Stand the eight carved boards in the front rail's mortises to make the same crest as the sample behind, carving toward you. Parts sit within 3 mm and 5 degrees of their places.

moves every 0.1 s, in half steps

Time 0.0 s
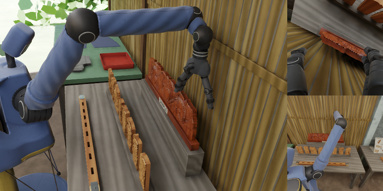C529 R560632501501600500438501578152t500408677i515590678m485590678e449556479

R497496500
R496494501
R496488501e508496501
R496478501e510486499
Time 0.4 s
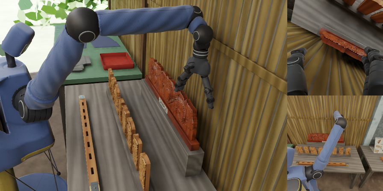C529 R560631501501600500438500578152t500408677i515590678m485590678e449555480

R497466500e510474499
R497458500e510468502
R496450501e510462505
R496444501e509458511
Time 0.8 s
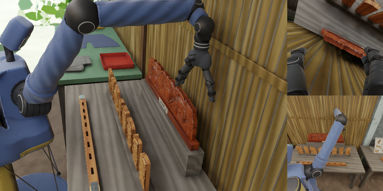C529 R560622501501600500438500578152t500408677i515590678m485590678e449548480

R496442501e508456512
R496448501e508460506
R497454500e510464502
R497454500e510462502
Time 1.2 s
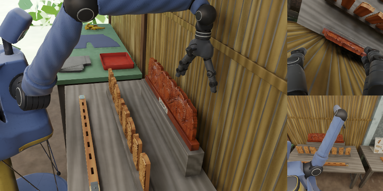C529 R560612501501600500438500578152t500408677i515590678m485590678e448538481

R497452500e510462502
R496454501e510462499
R496454501e511462501
R497452500e511462504
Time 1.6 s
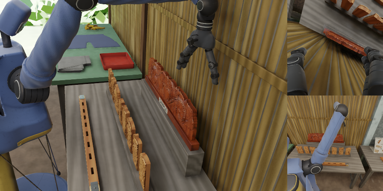C529 R560603501501600500438500578152t500408677i515590678m485590678e448529481

R497448500e510460505
R496454501e510462502
R496454501e510462502
R496454501e510464502
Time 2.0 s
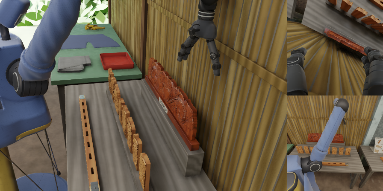C529 R560594501501600500438500578152t500408677i515590678m485590678e448519481

R497454500e511464501
R496456501e511464501
R496452501e510462502
R496450501e510460505
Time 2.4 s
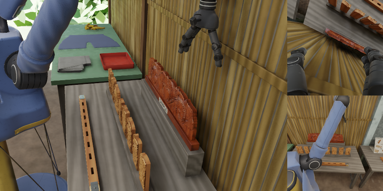C529 R560584501501600500438500578152t500408677i515590678m485590678e448510481

R496452501e510462502
R496454501e511462501
R497452500e510462502
R497454500e510462502
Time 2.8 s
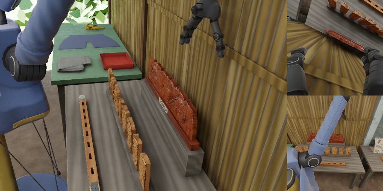C529 R560575501501600500438501578152t500408677i515590678m485590678e448501481

R496460501e512466495
R494470500e512474492
R494482500e510486497
hold
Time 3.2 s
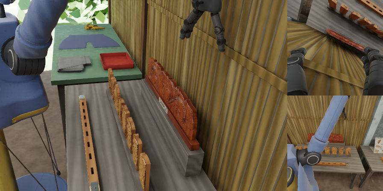C529 R560571501501600500438500578152t500408677i515590678m485590678e449494479

R496494501
hold
R496494501
hold
B499499499
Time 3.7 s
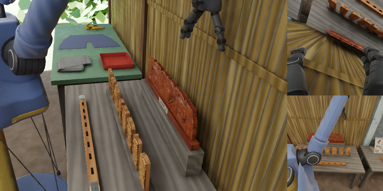C529 R560570501501600500438500578152t500408677i515590678m485590678e449494480

B493495493
B482489482
B470482470
B460476461
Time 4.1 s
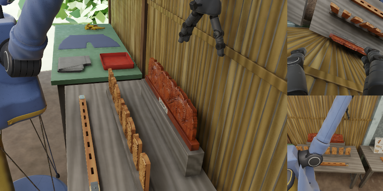C529 R555571483500600499442501581152t500408677i515590678m485590678e441494465

B453471453
B447468448
B446468447
B447469448
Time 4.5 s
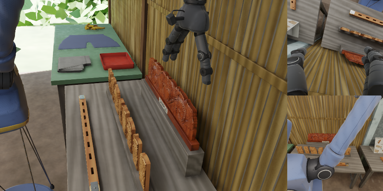C529 R536571434500600500452500588152t500408677i515590678m485590678e418494427

B454473453
B462477461
B473483472
B485491485
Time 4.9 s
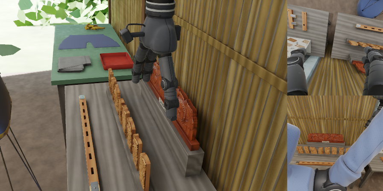C529 R511570389501600500463500593152t500408677i515590678m485590678e397494401

hold
hold
hold
hold
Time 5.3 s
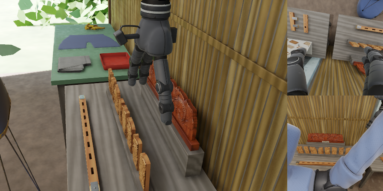C529 R508570386500600499465501594152t500408677i515590678m485590678e396494399

hold
hold
hold
hold
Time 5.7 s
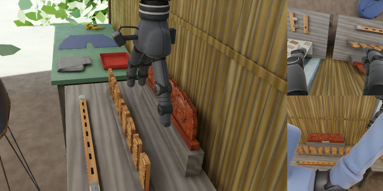C529 R507570384501600500465500594152t500408677i515590678m485590678e395494398

hold
hold
R494498502507500496500t500505500i500495500m500495500e496506483
R493498504516498491500t500512500i500488500m500488500e477510464
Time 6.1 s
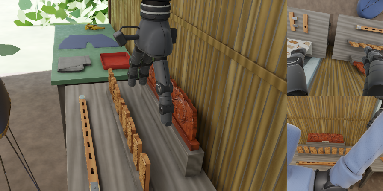C529 R508571385501600501465499594152t500409677i515589678m485589678e394494398

R490502506526498488500e459518437
R490506513534496484500t500510499i500490499m500490499e450538405
R490510522537494482500t500508499i500489499m500489499e449564376
R489514528537492482500t500507500i500489500m500489500e453592359
